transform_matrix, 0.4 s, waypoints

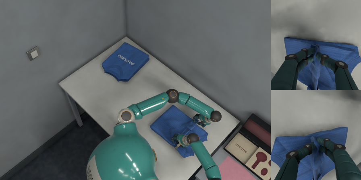R 373 64 84, -18 39 -90, -37 83 43, 1, tips 0 -6 144, 12 10 147, -12 13 145. L 576 151 86, -17 39 -90, 37 -82 -43, 0, tips 0 8 142, 12 -10 145, -12 -10 145. Base. Camera -129 -527 1801, 19 52 -83, 94 -34 0
right matrix: -0.914 -0.366 -0.175 0.373 -0.406 0.826 0.392 0.064 0.001 0.429 -0.903 0.084; gripper: 0.001; thumb: 0.000 -0.006 0.144; index: 0.012 0.010 0.147; middle: -0.012 0.013 0.145
left matrix: 0.912 0.371 -0.174 0.576 0.409 -0.824 0.392 0.151 0.002 -0.429 -0.903 0.086; gripper: 0.000; thumb: 0.000 0.008 0.142; index: 0.012 -0.010 0.145; middle: -0.012 -0.010 0.145
base: 0.000 0.000 0.000

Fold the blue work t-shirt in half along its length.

right matrix: -0.914 -0.367 -0.174 0.375 -0.406 0.826 0.392 0.061 0.000 0.429 -0.904 0.082; gripper: 0.000; thumb: 0.000 0.021 0.126; index: 0.012 -0.016 0.134; middle: -0.012 -0.007 0.136
left matrix: 0.913 0.372 -0.171 0.577 0.409 -0.825 0.391 0.149 0.004 -0.426 -0.905 0.083; thumb: 0.000 -0.014 0.129; index: 0.012 0.010 0.135; middle: -0.012 0.010 0.135
base: -0.001 0.001 -0.001
